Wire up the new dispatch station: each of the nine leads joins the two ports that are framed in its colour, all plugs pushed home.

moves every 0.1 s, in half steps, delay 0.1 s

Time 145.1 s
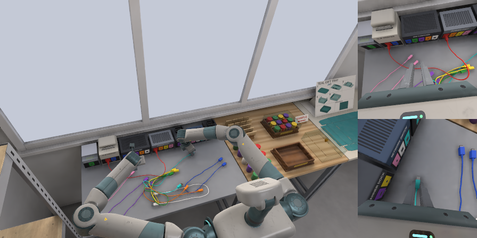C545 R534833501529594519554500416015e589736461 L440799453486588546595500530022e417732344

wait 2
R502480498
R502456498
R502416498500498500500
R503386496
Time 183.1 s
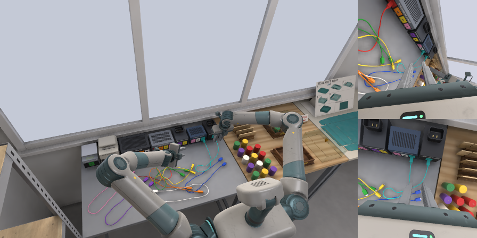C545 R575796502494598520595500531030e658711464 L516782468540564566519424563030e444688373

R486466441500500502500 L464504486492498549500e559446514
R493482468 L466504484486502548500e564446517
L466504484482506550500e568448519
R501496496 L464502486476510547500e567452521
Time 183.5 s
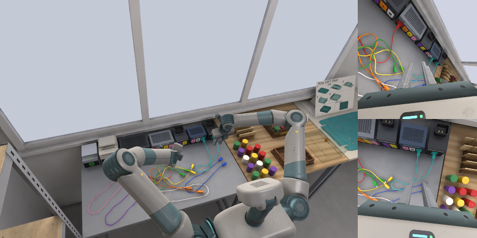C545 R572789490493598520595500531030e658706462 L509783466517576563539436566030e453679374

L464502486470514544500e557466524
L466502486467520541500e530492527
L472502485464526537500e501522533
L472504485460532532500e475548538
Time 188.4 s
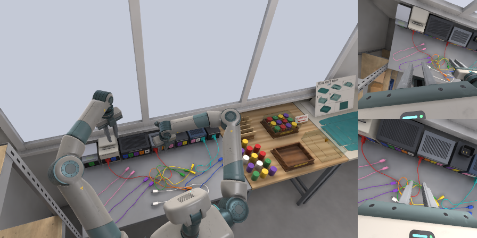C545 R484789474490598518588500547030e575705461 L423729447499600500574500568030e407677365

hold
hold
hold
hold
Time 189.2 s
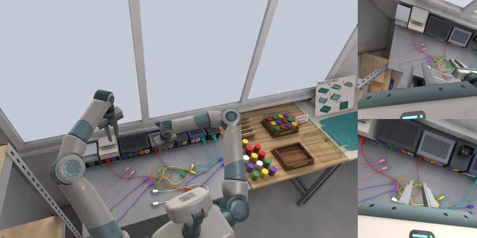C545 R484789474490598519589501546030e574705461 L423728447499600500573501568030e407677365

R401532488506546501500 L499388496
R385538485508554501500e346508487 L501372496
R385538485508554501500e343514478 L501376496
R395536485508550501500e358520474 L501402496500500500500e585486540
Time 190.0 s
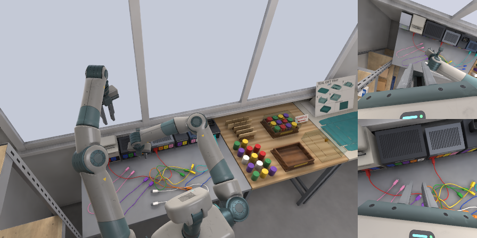C545 R450801470502596527600500493030e530709455 L422697448500600500574500568030e429670372

R397556487508552499500 Le526504516
R397578487509558497500
R411592489509558497500
R437582491506544499500
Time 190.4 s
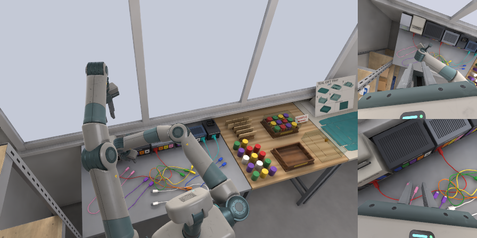C545 R433811468513595529593499463030e506720445 L423694447500600500574500568030e435668374

R463560494506528501500 L505498497502500500500
R486530498e472552483
Re491530494
hold
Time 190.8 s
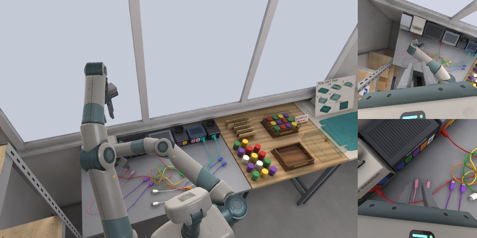C545 R424823467520594528582499443030e492735436 L422694447500600501574500568030e435668373

R502498500500500500500
hold
hold
hold
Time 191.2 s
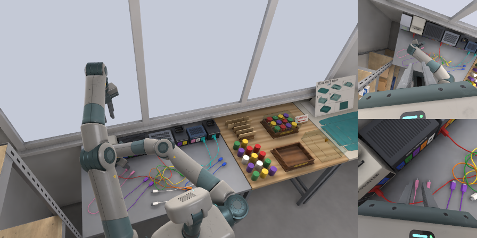C545 R424824467520594528582500443030e492736436 L422694448500600501574500568030e434668373

hold
L507500495
R504498501 L507502495
L507502495
hold
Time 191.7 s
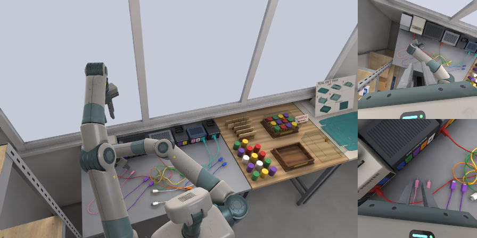C545 R424824467520594528582500443030e492736436 L423694447500600501574500568030e434667372

hold
R502506498500502500497
R502514498
R502528498
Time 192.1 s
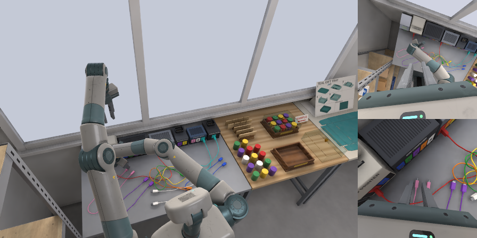C545 R424824467520594528582500443027e492736436 L423694447500600501574500568030e434667372

R502536498502502502500
R502536498
R502528498
R502518498
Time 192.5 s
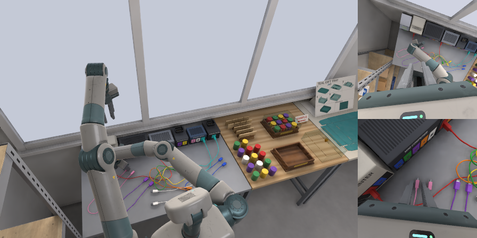C545 R424830467520594528581500442027e491740436 L423694447500600501574500568030e434667372

R502510498
hold
hold
hold
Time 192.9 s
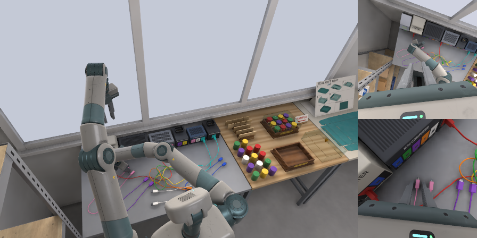C545 R424833467520594528581501442027e491742435 L423694447500600501574500568030e434667372

R504498499500500500473
hold
hold
hold
R502494498
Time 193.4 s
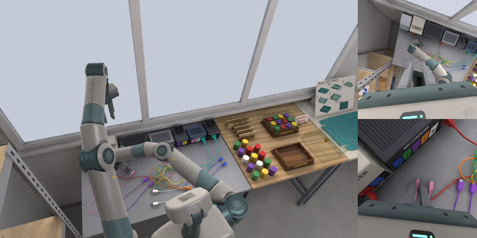C545 R424833467520594528581500442012e491742436 L423694447500600501574500568030e434667372

R504482501
R506462503502500498500
R512430512516500488500e492478487
R521402522530500477500e475472467
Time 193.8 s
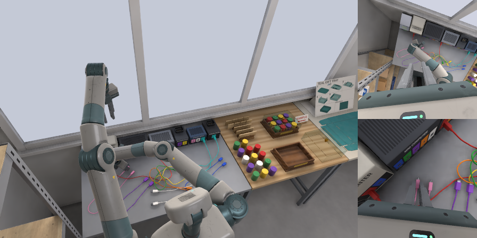C545 R425827468521593531581501442012e491739435 L423694447500600501574500568030e434667372

R531390536542500468500e470482463
R537394545546500467500e467488464
R536418542539500472500e476494472
R529444533528502480500e482496477
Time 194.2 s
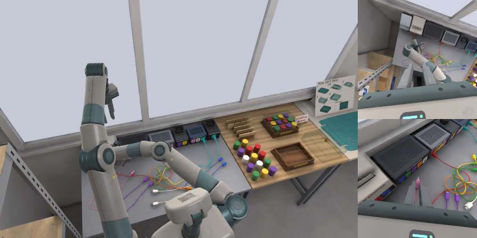C545 R429810474535578551582501442012e488735431 L423694447500600501574500568030e434667372

R519470519514502488500
hold
hold
hold
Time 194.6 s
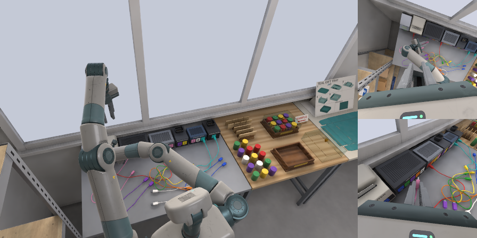C545 R432805478541571557581500442012e486734428 L423694447500600501574500568030e434667372

hold
hold
R502500498
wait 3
R520500503500494502500
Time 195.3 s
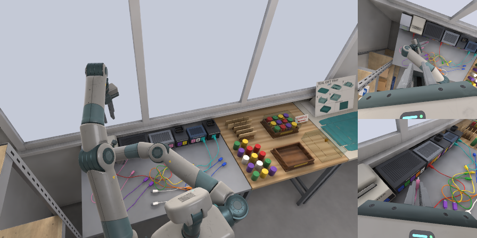C545 R432806478541571557581500442012e485734428 L423694447500600501574500568030e434667372

R537502506495486503500
R562504514491478507500
R582506518487472508500
R600506521485466508500
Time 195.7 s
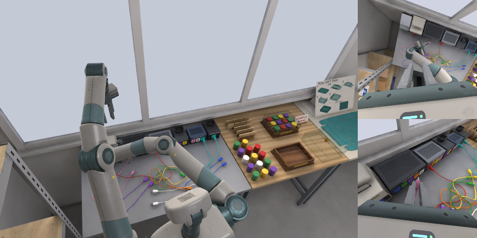C545 R439806480534573559587501450012e493728436 L423694447500600501574500568030e434667372

R616508523481460507500
R628510525479456507500
R635512527477454506500
R635512527475454504500
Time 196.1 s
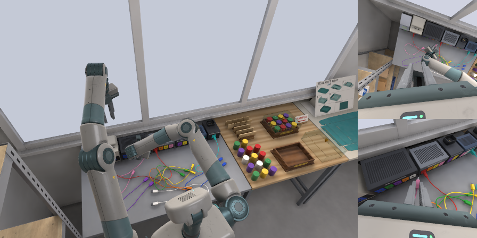C545 R462809486512582556597501478012e530716457 L423694447500600501574500568030e434667372

R635512529475452502500e695490547
R633512528476452500500
R631514530478452498500
R620526536478456496500
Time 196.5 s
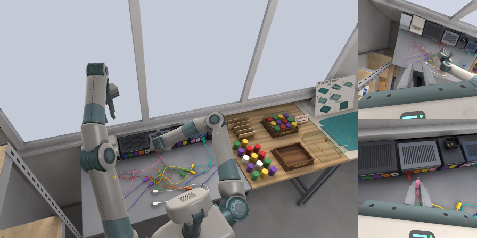C545 R483811491498589546600500505012e557714464 L423694447500600501574500568030e434667372

R600548547480460497500
R568562552485468495500
R531562546e523542508
R505548533e490530509
